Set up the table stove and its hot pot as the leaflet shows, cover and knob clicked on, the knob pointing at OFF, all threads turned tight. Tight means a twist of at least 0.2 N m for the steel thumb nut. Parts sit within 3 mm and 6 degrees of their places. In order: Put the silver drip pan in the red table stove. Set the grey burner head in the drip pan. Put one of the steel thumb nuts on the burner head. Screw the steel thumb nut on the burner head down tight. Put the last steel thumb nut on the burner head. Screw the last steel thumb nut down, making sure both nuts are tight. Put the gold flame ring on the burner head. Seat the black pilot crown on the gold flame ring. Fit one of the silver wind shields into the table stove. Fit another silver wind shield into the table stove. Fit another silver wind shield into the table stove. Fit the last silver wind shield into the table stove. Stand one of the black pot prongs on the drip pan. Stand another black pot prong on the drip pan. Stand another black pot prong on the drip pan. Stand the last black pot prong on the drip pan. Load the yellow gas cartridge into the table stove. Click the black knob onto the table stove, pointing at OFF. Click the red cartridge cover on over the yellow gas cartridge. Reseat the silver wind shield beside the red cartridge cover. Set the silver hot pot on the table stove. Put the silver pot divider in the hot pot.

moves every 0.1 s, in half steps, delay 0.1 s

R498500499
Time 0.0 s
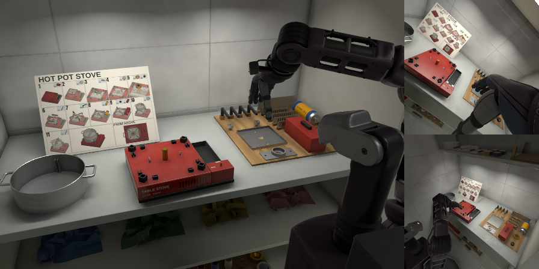C529 R540587436500600500475500597081t513490603i518589604m503590605r489590602l476588586e610559396

hold
Ri501500500r500491501l500498501
Rm501500500r500464495l502480506
Ri502500500m502500500r502446473l505455497
Rr502456456l506448473
Rl503467461
Rl502489470
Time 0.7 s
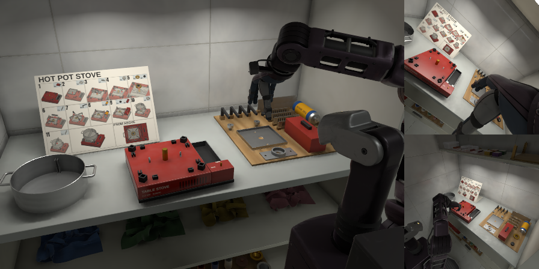C529 R540587436500600500475500597081t513490603i520589604m505590605r491536578l481543583e610559396

Rl500500486
Rt500501500i500499500m500499500r500501495l501501495
R498508499t500512501i500485501m500488500r500501496
R498518499
R498532499t500514501i500487500m500488500
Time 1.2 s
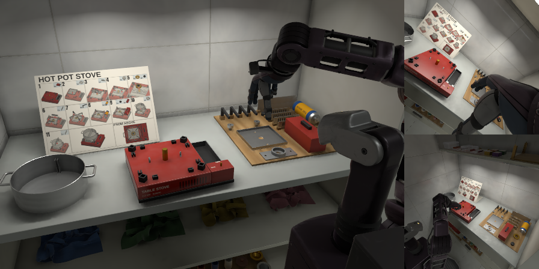C529 R540588436500600500475500597073t513496604i520580606m505583605r491534556l482533551e611559396

R498544499t500512500i500489500m500488500
R498544499t500513500i500488500m500488500
R498530499t500513500i500488500m500488500
R498516499t500512500i500488500m500488500
Rt500510500i500495500m500488500
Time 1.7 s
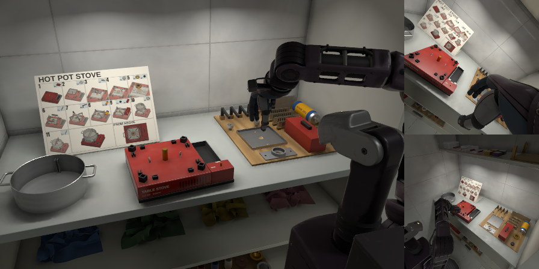C529 R540597436500600500475500597036t513515605i520562605m505565605r491534556l482533550e612560397

Rt500508500i500495500m500495500
Rt500503500i500496500m500495500
Ri500499500m500499500
Rt501511496i499494498m500492497r500500499l500500499
Rt500502499i500498499m500498499r501500500
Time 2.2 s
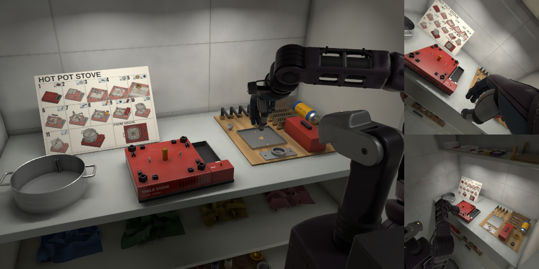C529 R540597436500600500475500597019t513523605i520555605m505555605r491534556l482533550e612560398

R496500498t501512496i499493498m500494498r500500498l500500499
Rt502518493i499490497m500492497r500500497l500500498
Rt502522490i499489496m499490495
Rt499490504i501506502m500505502r500500502l500500501
Rr500500502
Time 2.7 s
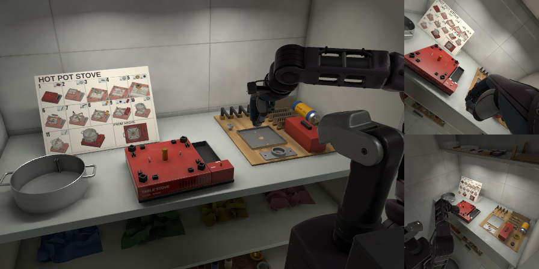C529 R540597436500600500475500597000t514541599i519546603m505545601r492534553l482533548e612560398

R498498499t499485505
R498488499r500500501e498488495
R498474499e498472495
R499458497e499460497
R498448499e498456499
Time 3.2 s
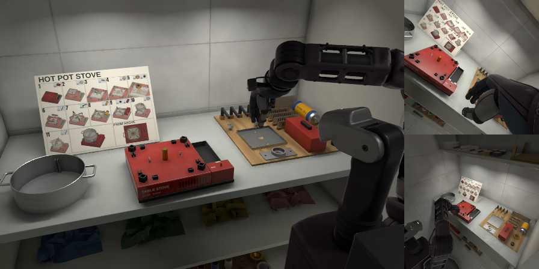C529 R540594436500600500475500597016t513525604i520553605m505553605r492534556l482533550e612555397

R498448499e498456499
R498454499e498456499
R498458499e500458500
R498458499e500458500
R498460499e500458500
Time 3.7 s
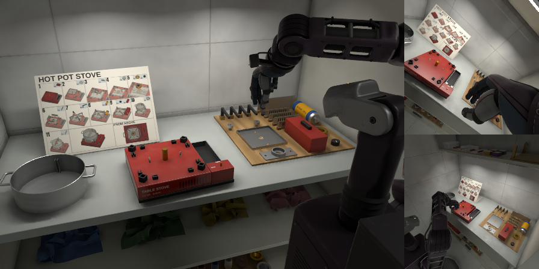C529 R540582436500600500475500597016t513525604i520553605m505553605r492534556l482533550e612546397

R498468499e502458501
R498482499e502470501
hold
hold
hold
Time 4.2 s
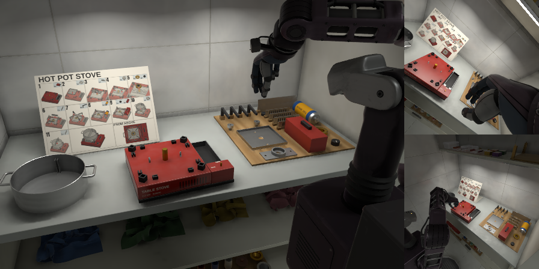C529 R540576436500600500475500597016t513525604i520553605m505553605r492534556l482533550e612538397

hold
hold
B503503501
B509511502
B516520503
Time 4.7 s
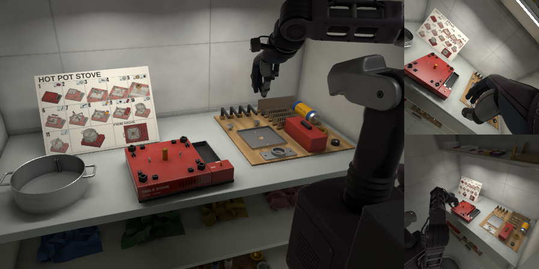C529 R539575436499600500475500597016t513525604i520553605m505553605r492534556l482533550e610538398

B523529504
B529537505
B535544506
B538548507
B540551507
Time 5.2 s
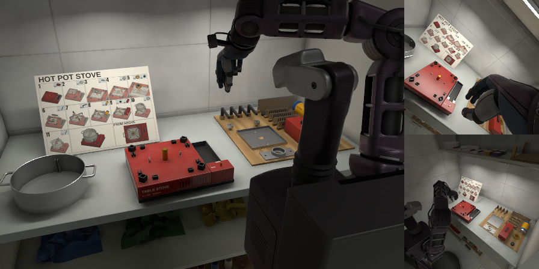C529 R512576446500600500473500596016t513525604i520553605m505553605r492534556l482533550e585538409

B541553508
B542553508
B541551507
B537547506
B533542506
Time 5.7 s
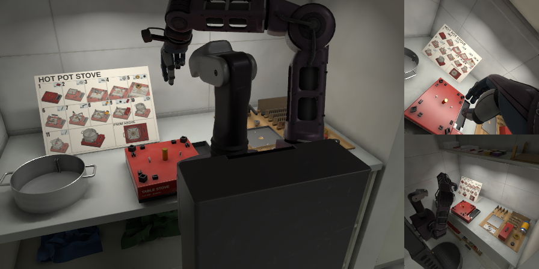C529 R478576459500600500471500596016t513525604i520553605m505553605r492534556l482533550e552538423

B528536506
B522527504
B515519503
B507509501
hold
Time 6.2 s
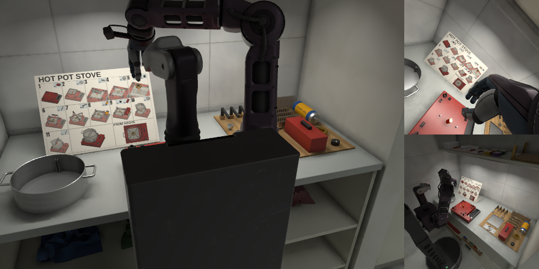C529 R460576464500600500469500595016t513525604i520553605m505553605r492534556l482533550e536538429

hold
hold
hold
hold
hold
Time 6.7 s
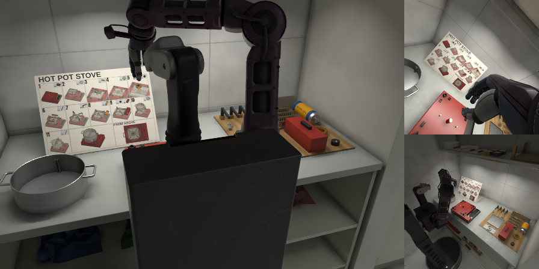C529 R462576464500600500469500595016t513525604i520553605m505553605r492534556l482533550e536538429

hold
E496501
E477508
E446519
E412531
E387539
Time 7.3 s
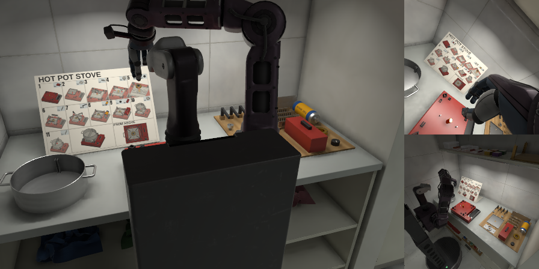C529 R462576464500600500469500595016t513525604i520553605m505553605r492534556l482533550e536538429

E378542
E388539
E415529
hold
hold
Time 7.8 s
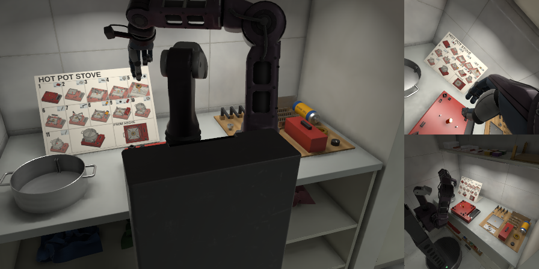C529 R462576464500600500469500595016t513525604i520553605m505553605r492534556l482533550e536538429

hold
hold
hold
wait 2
R508506510500496500500
R522514526500492500500
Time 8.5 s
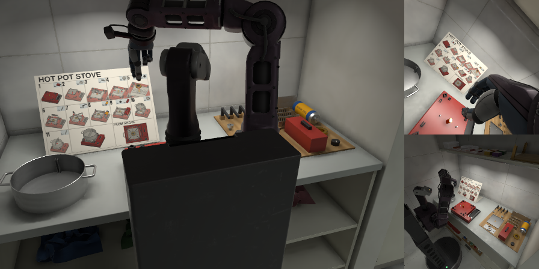C529 R462576464500600500469500595016t513525604i520553605m505553605r492534556l482533550e536538429

R544526554500488500500
R561534575500482500500
R574542589500478500500e579544553
R581544591500478500500e580550548
R582544589500484500500
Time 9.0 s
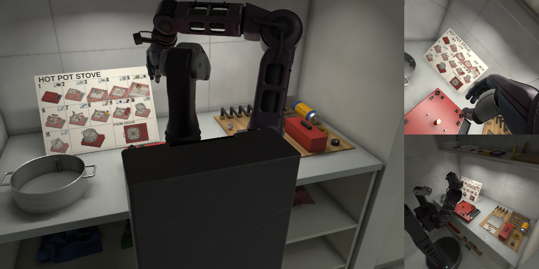C529 R476584481499600500456500590016t513525604i520553605m505553605r492534556l482533550e554548442

R586546588502490500500e574570552
R587546584502498500500
R591546581500504500500
R594544576500512498500
R597544573502520498500
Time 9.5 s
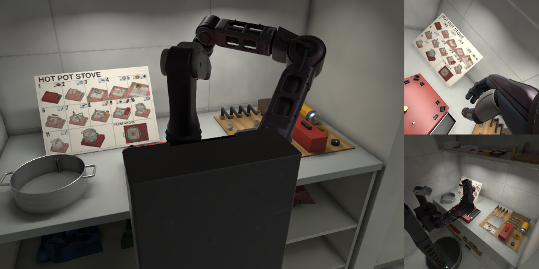C529 R500596503499600499452500588016t513525604i520553605m505553605r492534556l482533550e571564451

R600544569502528500500e541538500
R604544566500534500500e539544502
R604542564500536500500e534546505
R604544564502540498500
R603544562502546498500
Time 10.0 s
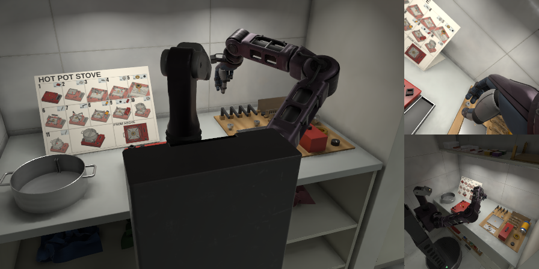C529 R527608522499600499477500597016t513525604i520553605m505553605r492534556l482533550e580575452

R600544558502552498500
R595542551502556500500
R585538543502558500500
R575534533502560500500
R563530527502562498500
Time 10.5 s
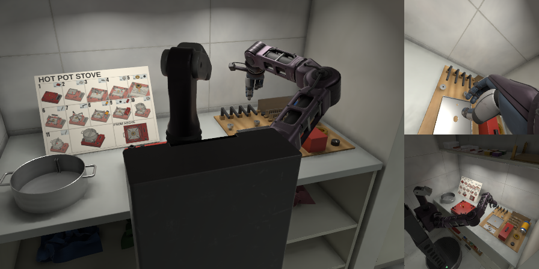C529 R550618534499600500519501598016t513525604i520553605m505553605r492534556l482533550e582580454

R558526522500562498500
R556526521500562500500
R553526519502562500500
R553526519502562498500
R553528519502560498500
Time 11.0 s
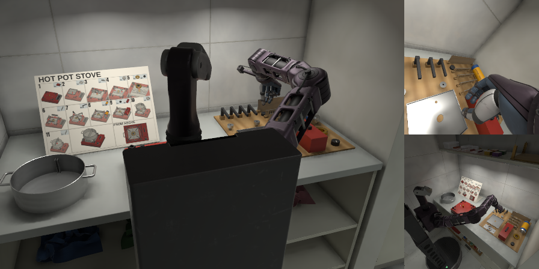C529 R566626541499600500568501574016t513525604i520553605m505553605r492534556l482533550e576582460

R553538517502558498500
R544564515500548500500
R531590510500536500500e468548533
R517598504502520498500
R504584501502508498500
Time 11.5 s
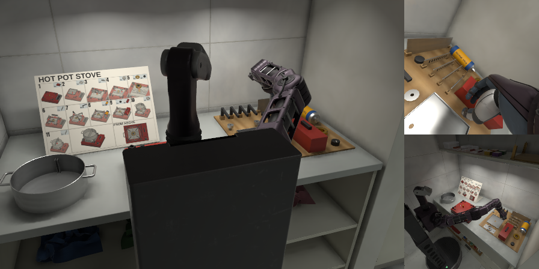C529 R579644546499600499594501534016t513525604i520553605m505553605r492534556l482533550e565593470

R500560498
R497534497
R499514496
R499504496
hold
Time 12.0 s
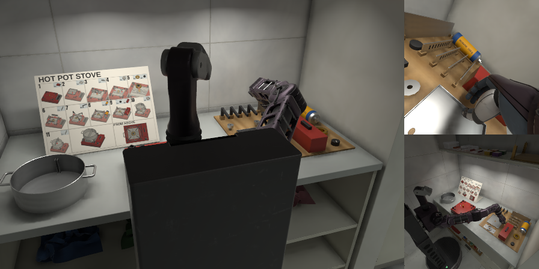C529 R579655546500600500595500533016t513525604i520553605m505553605r492534556l482533550e566598471

hold
hold
hold
R500496498
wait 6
R496496493500492500500
R491492488500482500500
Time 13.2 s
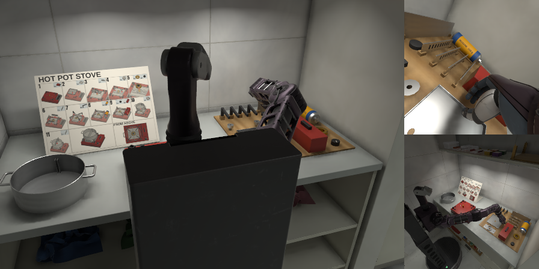C529 R579655545500600500594500535016t513525604i520553605m505553605r492534556l482533550e566597470

R488488482500468500500
R485486477500454500500
R480486474500446500500e570504454
R480484472500444502500
R480484472500444502500
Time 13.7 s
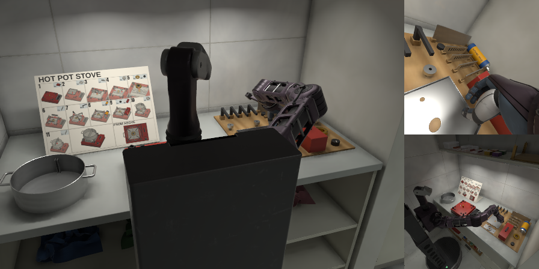C529 R575652541501600500576500565016t513525604i520553605m505553605r492534556l482533550e578595463

R480484472500442500500e554516454
R478484474500442500500e548520455
R480484474500442500500
R480482474500444502500
R480484472500444502500
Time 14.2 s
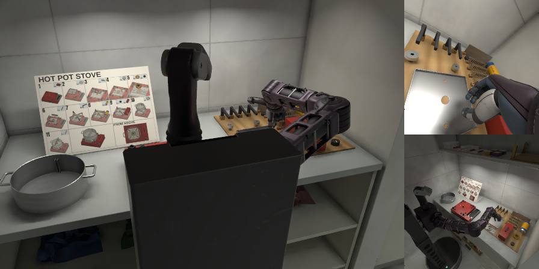C529 R571648534501600500534500594016t513525604i520553605m505553605r492534556l482533550e591599452

R480484472500442500500
R480484472500442500500
R478484472500442500500
R478484474500442500500
R480486474498444500500
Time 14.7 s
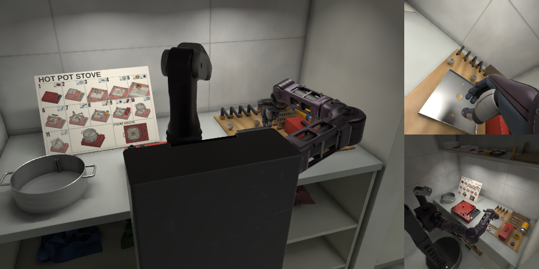C529 R565644527500600501478499598016t513525604i520553605m505553605r492534556l482533550e598603443

R480486476498446500500
R483488479500454500500
R486490483500462500500
R489494486500474500500
R492494490500482500500
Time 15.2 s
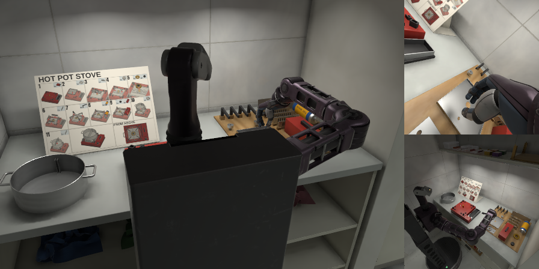C529 R561641522500600501444499583016t513525604i520553605m505553605r492534556l482533550e599604441

R495496495500490500500
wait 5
R500500498
hold
hold
R498500498
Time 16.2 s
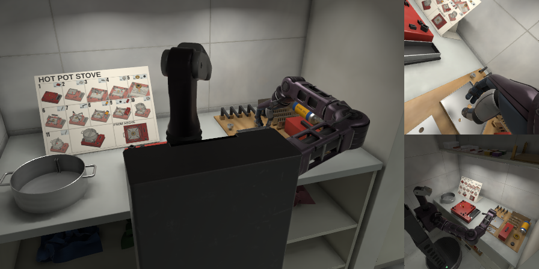C529 R561641521500600501440499580016t513525604i520553605m505553605r492534556l482533550e599604442

hold
B500499501
B499494507
B498483518
B496470532
B496459543
B495452552
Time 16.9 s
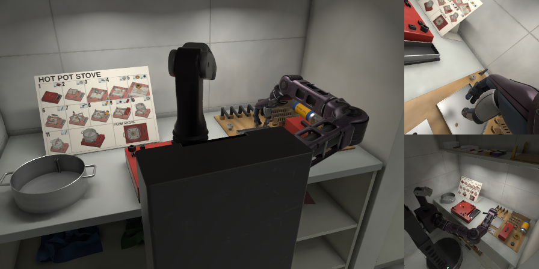C529 R559641525500600501436499577016t513525604i520553605m505553605r492534556l482533550e602604448

B495447558
B495445560
B495447557
B495452551
B496460543
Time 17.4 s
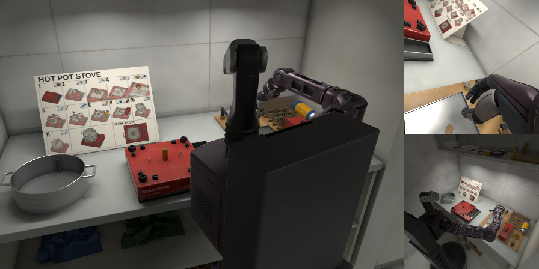C529 R554642543499600500421499561016t513525604i520553605m505553605r492534556l482533550e612604479

B497470532
B498483519
hold
hold
hold
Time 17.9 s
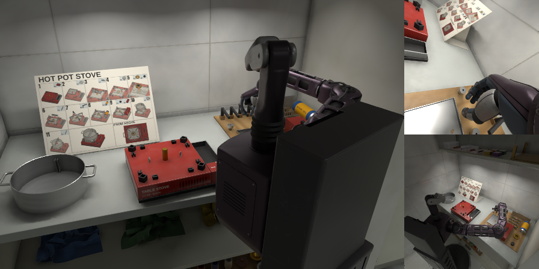C529 R550641549499600500416499554016t513525604i520553605m505553605r492534556l482533550e613604488

hold
hold
hold
hold
R497504493500492500500
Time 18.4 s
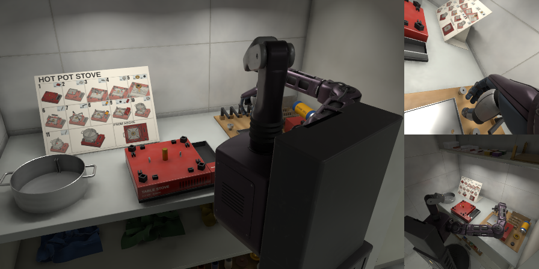C529 R550641549499600500416499554016t513525604i520553605m505553605r492534556l482533550e613604488

R496510487500480500500
R493518477500464500500
R491526468500452500500
R489532464500444500500
R489532464500440498500
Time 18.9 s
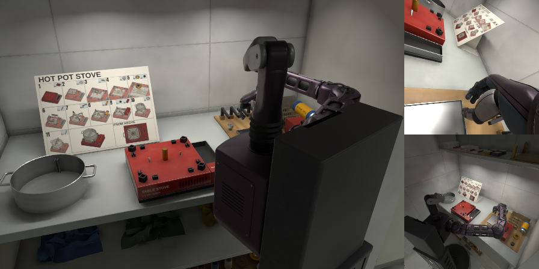C529 R548646544499600500404499529016t513525604i520553605m505553605r492534556l482533550e613605488

R489532462500438498500
R489532462500440500500
R491528468500448500500
R492522475500458500500
R495516481500470500500
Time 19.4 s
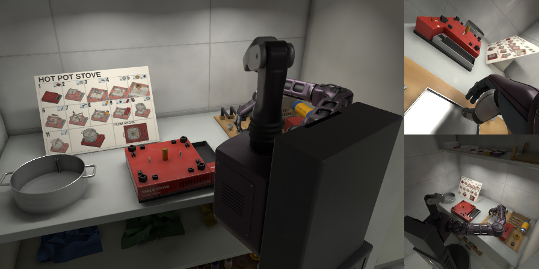C529 R546654536500600500402500482016t513525604i520553605m505553605r492534556l482533550e609606491

R496510487500480500500
hold
R499500496
hold
hold
